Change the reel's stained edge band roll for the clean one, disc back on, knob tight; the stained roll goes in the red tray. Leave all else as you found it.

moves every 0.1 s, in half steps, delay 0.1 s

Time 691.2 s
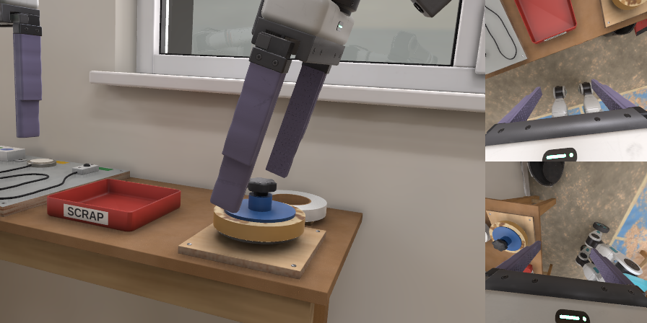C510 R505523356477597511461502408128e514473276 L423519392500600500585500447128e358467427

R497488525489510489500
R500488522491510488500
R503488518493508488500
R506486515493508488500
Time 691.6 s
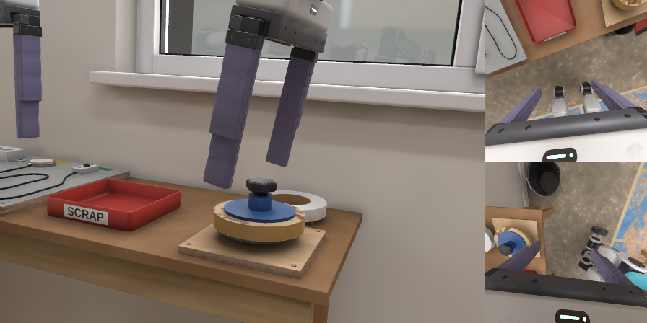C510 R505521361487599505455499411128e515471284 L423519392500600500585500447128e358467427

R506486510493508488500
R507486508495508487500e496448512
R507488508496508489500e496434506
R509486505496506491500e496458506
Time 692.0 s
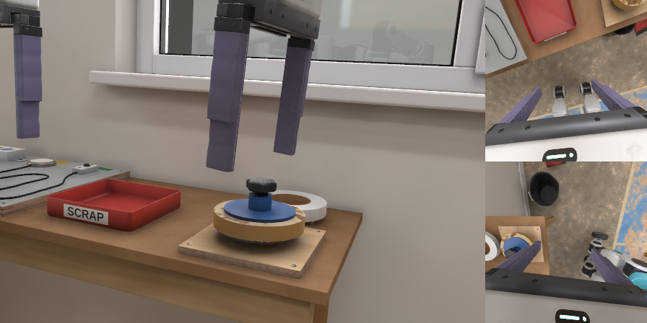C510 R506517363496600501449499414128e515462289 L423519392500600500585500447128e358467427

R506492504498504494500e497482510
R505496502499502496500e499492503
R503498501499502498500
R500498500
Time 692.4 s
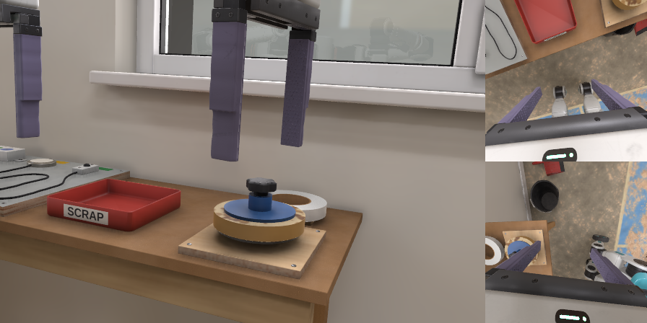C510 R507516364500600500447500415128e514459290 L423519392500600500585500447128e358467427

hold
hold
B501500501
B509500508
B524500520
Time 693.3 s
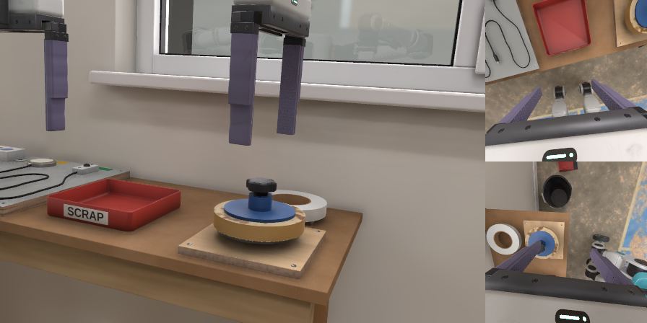C510 R509516398500600500458500409128e526459325 L423519416500600500591500458128e354467441

B533501528
B517500515
R500498496
hold
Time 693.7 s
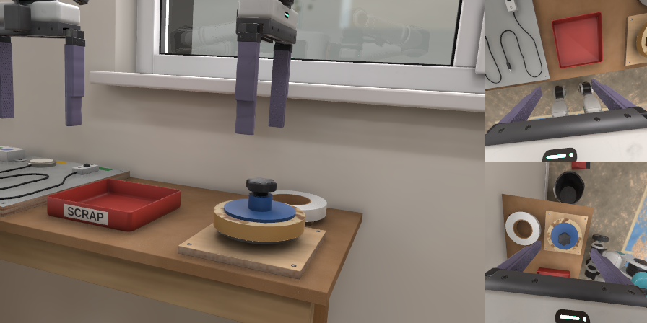C510 R509516413500600499463499407128e529459342 L422519426500600500593500463128e351467448

hold
L501500502
hold
hold
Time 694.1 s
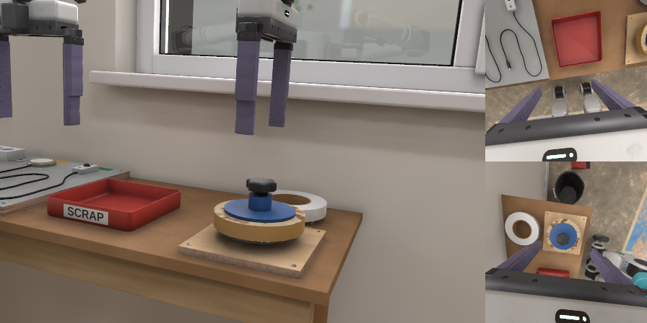C510 R509516412500600500463500407128e529459341 L422519425500600500593500463128e352467448

R500500500500500500460 L496500501
R500500500500500500460 L480500504e479490502
R500500500500500500460 L460500507e456480502
L436500512e430484502
R500502500500502500460 L417500518e411496498
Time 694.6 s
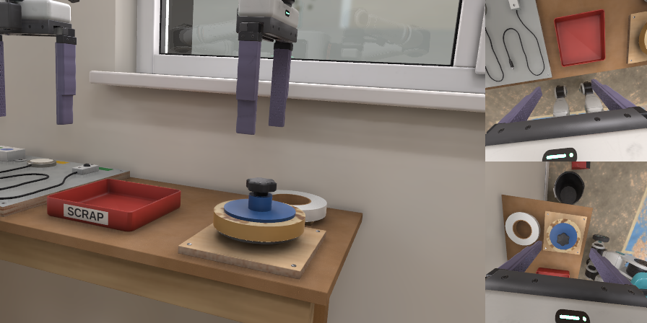C510 R509516412500600500463500407101e529460341 L415519426500600500593500463128e342464448

R501512504500514500467 L407500520
R503526507500528500500 L402500519
R503532507500534500500 L406500518
R503532507500534500500 L416500516
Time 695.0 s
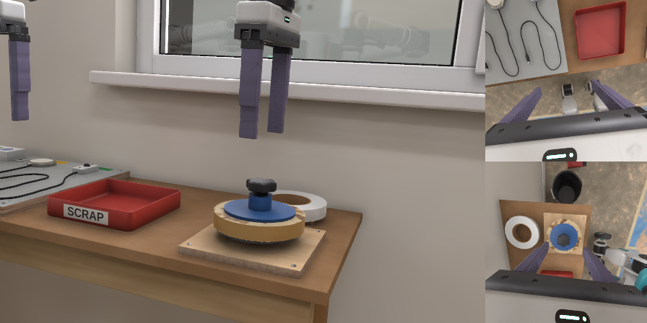C510 R510520414499600500450500414074e529461341 L395519431501600500593499463128e319466445

R503530507499532498500 L438500512
R503526507499528498500 L461500509
R504516505500516500500 L481500505
hold
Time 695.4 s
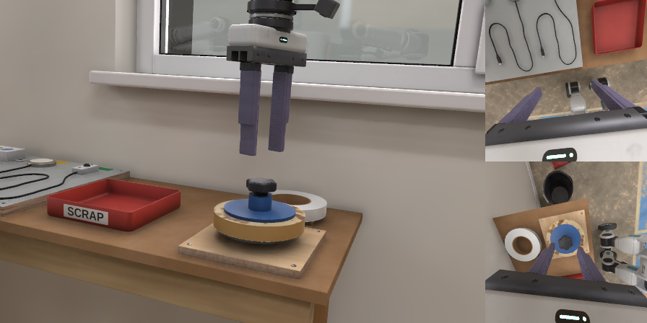C510 R510526415500600499432500427057e529463343 L383519433501600500593500463128e309467441

hold
L500500500
R500500500500508500500
R500500500500542500500
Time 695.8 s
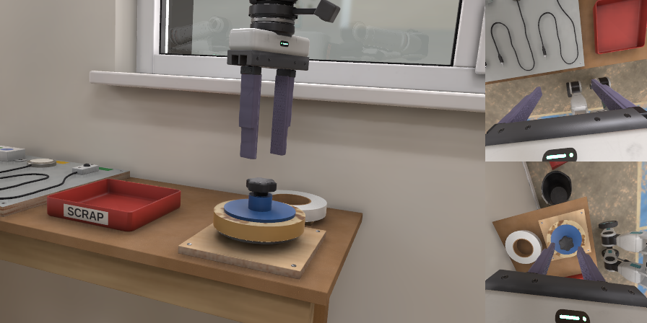C510 R510526415500600500431500428057e529463343 L382519433500600500593500463128e309467441

R500500500500580500500
R500500500500596500500e499490498
R500500500500600500500
R498498501502600499500
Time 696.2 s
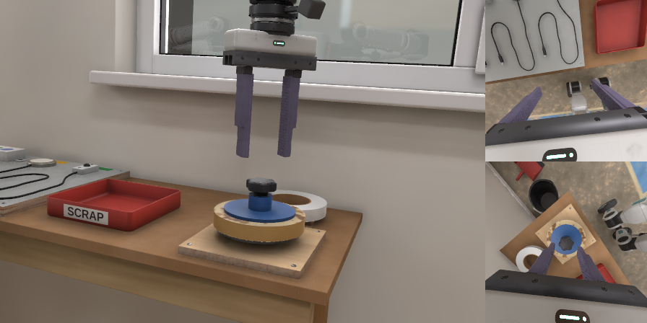C510 R510526415500600500401500489057e529461343 L382519433500600500593500463128e309467441

R499500498500600500500
R500500500500600500500
R500500500500600500500
R500500500500600500500
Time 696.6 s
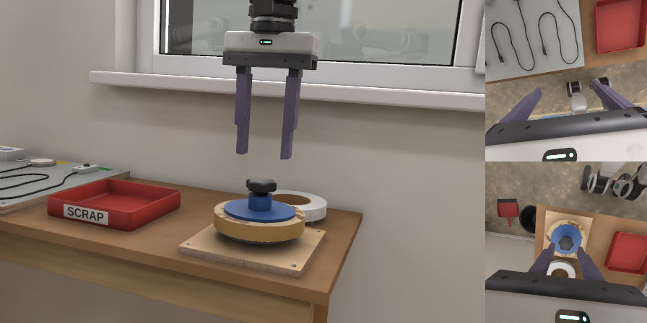C510 R510526415500600500415500553057e529462342 L382519433500600500593500463128e309467441

R500500500500600500500e499492498
R500500500500600500500
R500500500500600500500
R500500500500600500500
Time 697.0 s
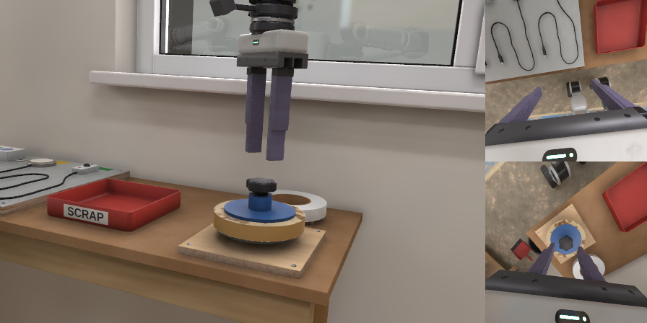C510 R510526415500600500475500597057e529461342 L382519433500600500593500463128e309467441

R500502500500594500500
R500514500500570500500
R500528500500544500500e500500500
R499534498500532500500
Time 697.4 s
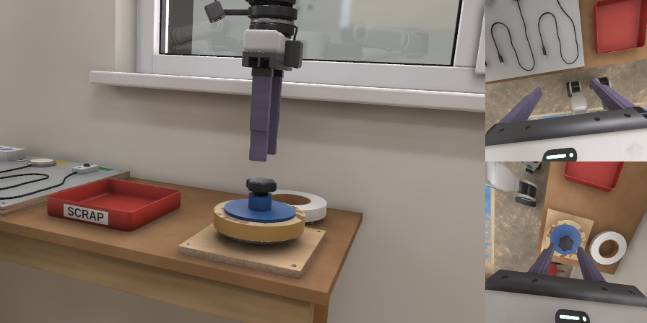C510 R510528415500600500535500594057e529461342 L382519433500600500593500463128e309467441

R499534498500530500500
R500534500500530500500
R501532502500526500500
R500528500500516500500
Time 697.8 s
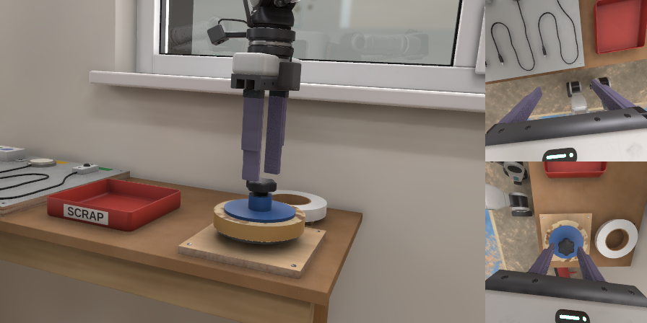C510 R510536415500600500556500583057e529463343 L382519433500600500593500463128e309467441

R500522500
R500514500
R500504500
hold
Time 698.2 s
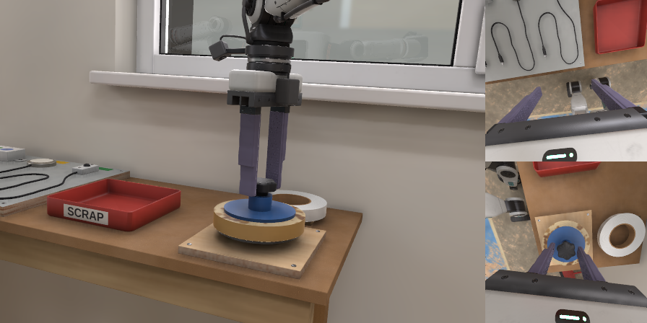C510 R510540415500600500559500580057e529464343 L382519433500600500593500463128e309467441

hold
hold
R500500500500500500460
R500500500500500500460
R500500500500500500460
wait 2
R500500500500500500460
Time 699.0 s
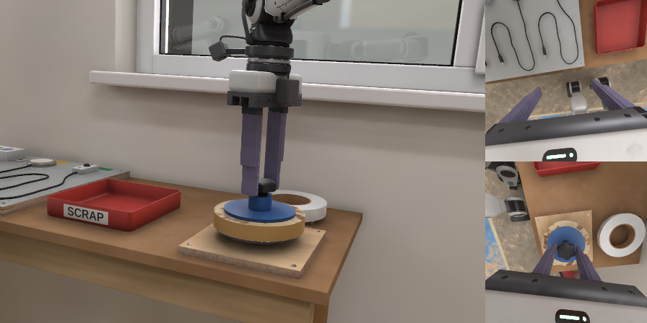C510 R510540415500600500559500581041e529464343 L382519433500600500593500463128e309467441

R500500500500494500500
R500500500500458500500
R500500500500418500500
R500500500500400500500
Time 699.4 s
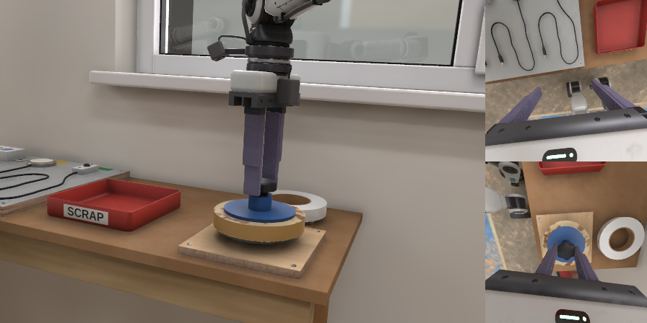C510 R510540415500600500540500592041e530465343 L382519433500600500593500463128e309467441

R500498500500398500500
R500498500500398500500e499496503
R500498500500398500500
R500498500500398500500
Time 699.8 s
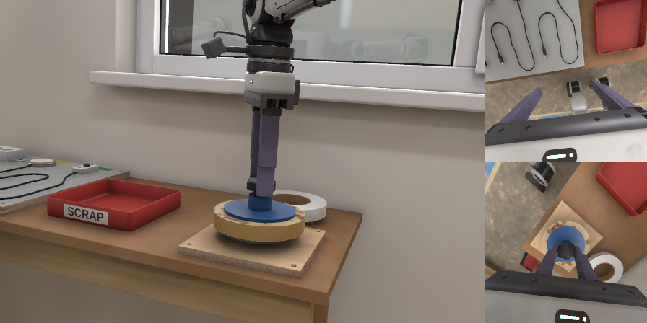C510 R510540415500600500464500593041e530465343 L382519433500600500593500463128e309467441

R500498500500400500500
R500498500500400500500
R500498500500398500500e499494503
R501498502500398500500
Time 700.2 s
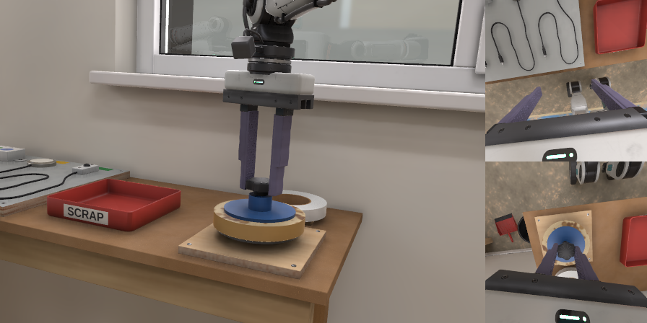C510 R510540415500600500406500533041e530465342 L382519433500600500593500463128e309467441

R501498502500398500500
R501498502500398500500
R500498500500398500500
R498496501500398500500
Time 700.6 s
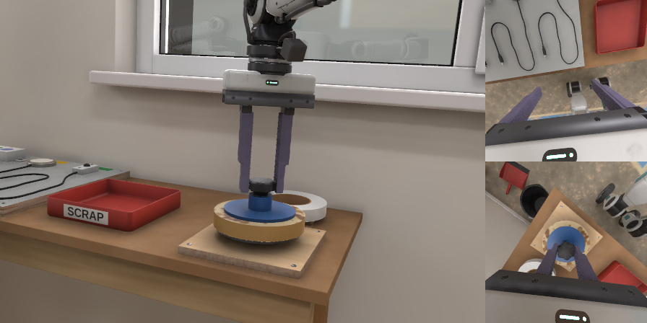C510 R510540415500600500406500467041e530466342 L382519433500600500593500463128e309467441

R498496501500398500500e500498500
R498496501500398500500
R498496501502398499500
R498496501502398499500
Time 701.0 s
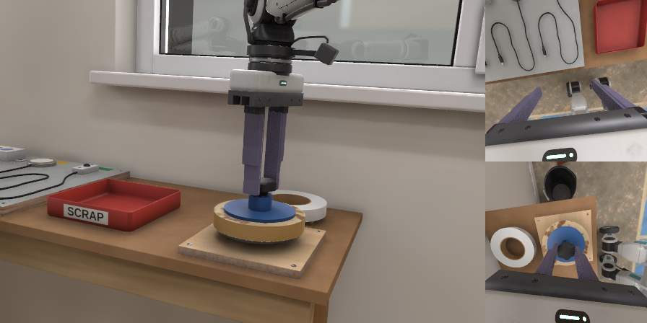C510 R510540415500600500465500406041e530466343 L382519433500600500593500463128e309467441

R498496501502398499500e499494503
R498496501502398499500
R498496501502398499500
R498496501502398499500
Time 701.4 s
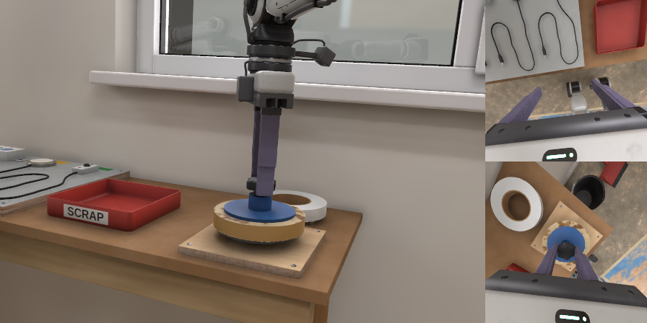C510 R510540415500600500532500405041e530466343 L382519433500600500593500463128e309467441

R498496501502398499500
R498496501502398499500
R498496501500398500500e500494496
R500494500500398500500
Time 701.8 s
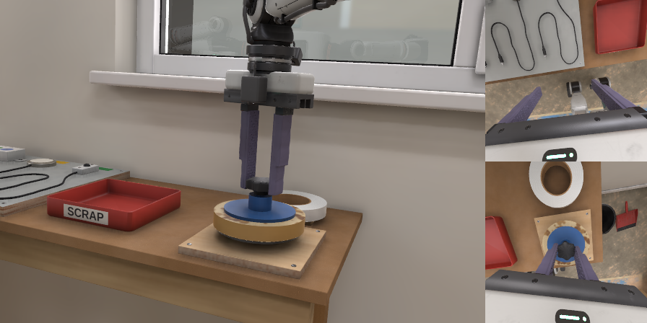C510 R510540415500600500593500463041e530466343 L382519433500600500593500463128e309467441

R500494500500406500500
R500494500500442500500
R500494500500478500500
hold
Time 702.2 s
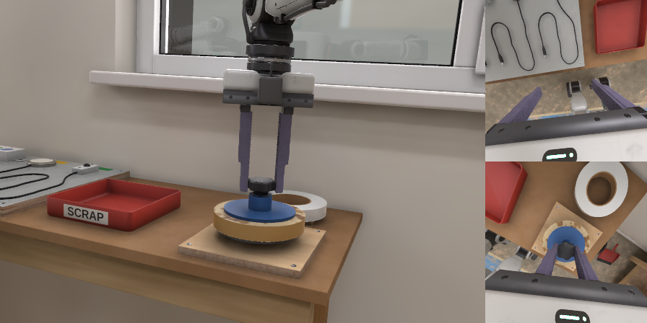C510 R510540415500600500600500508041e530467343 L382519433500600500593500463128e309467441

hold
R500500500
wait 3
R500500500500500500516
hold
hold
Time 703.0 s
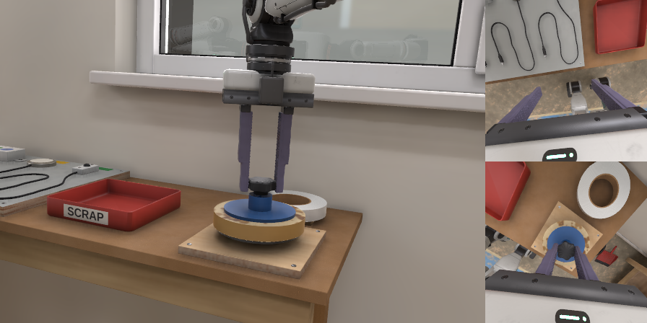C510 R510540415500600500600500509041e530467343 L382519433500600500593500463128e309467441

hold
R499500498500504500500
R499498498500538500500
R499496498500580500500
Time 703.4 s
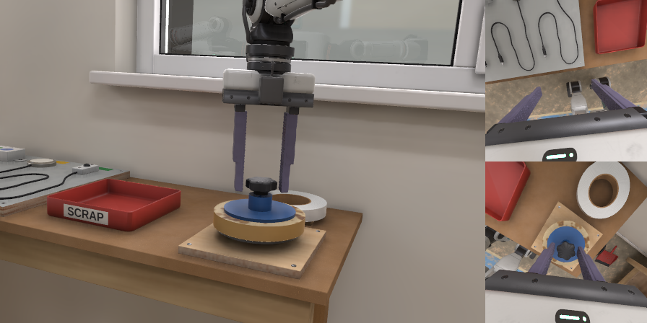C510 R510539415500600500600500504057e530467343 L382519433500600500593500463128e309467441

R499498498500602500500
R500500500500608500500
R500500500501608502500e500494496
R500500500501608502500
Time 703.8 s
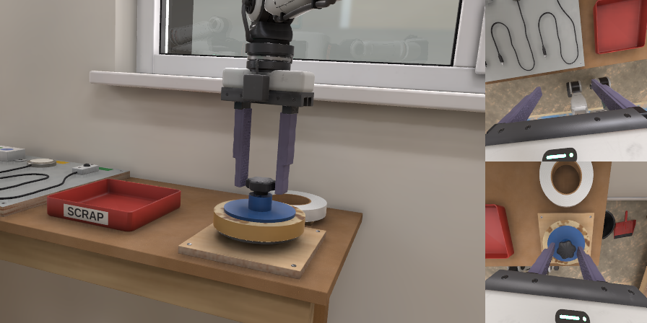C510 R510539415500600500575500433057e530466342 L382519433500600500593500463128e309468441

R500500500500608500500
R500500500500608500500
R500500500500608500500
R500500500500608500500e500496500
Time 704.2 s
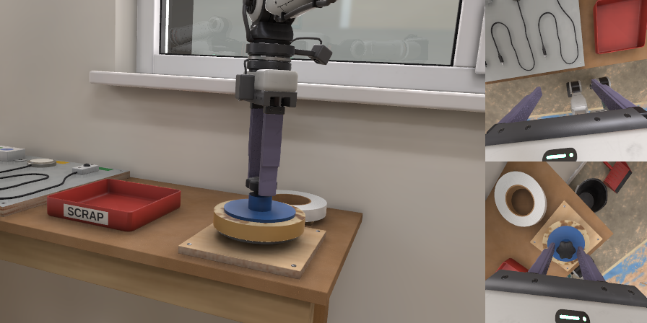C510 R510539415500600500502500400057e530467342 L382519433500600500593500463128e309468441

R500502500500606500500
R500502500500606500500
R500500500500608500500
R500500500500608500500e500494496
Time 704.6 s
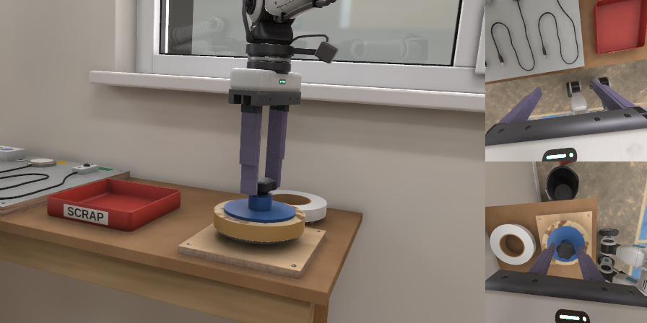C510 R510539415500600500428500430057e530466343 L382519433500600500593500463128e309467441

R500500500500608500500
R500500500500608500500
R500500500500608500500
R500500500502608499500e500492496
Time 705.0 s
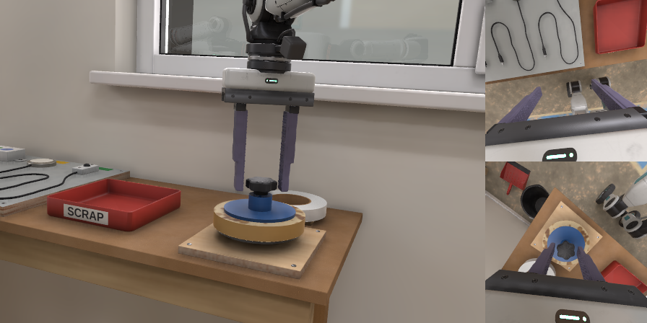C510 R510539415500600500400500505057e530466343 L382519433500600500593500463128e309468441

R500500500502608499500
R500500500500608500500
R500502500500608500500
R500500500500606500500
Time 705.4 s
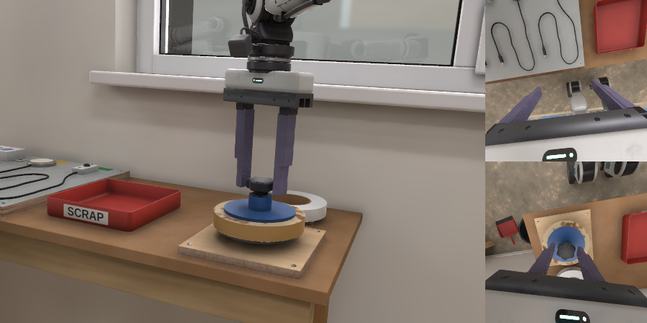C510 R510539415500600500436500577057e530465343 L382519433500600500593500463128e309468441

R500500500501606502500
R500500500501608502500e499494503
R500500500500608500500
R500500500500608500500
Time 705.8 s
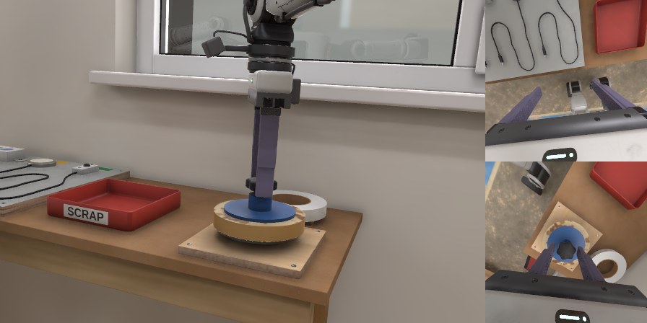C510 R510539415500600500513500599057e530465342 L382519433500600500593500463128e309467441

R500502500500608500500
R500500500500604500500
R500500500500570500500
R500500500498528501500
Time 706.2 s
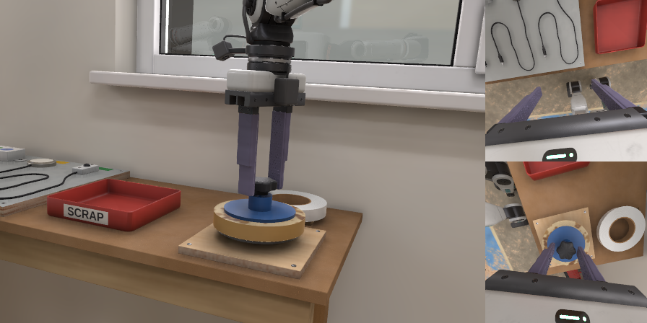C510 R510539415500600501578499562057e530465342 L382519433500600500593500463128e309468441

hold
R500500500500500500500
hold
R500500500500500500460
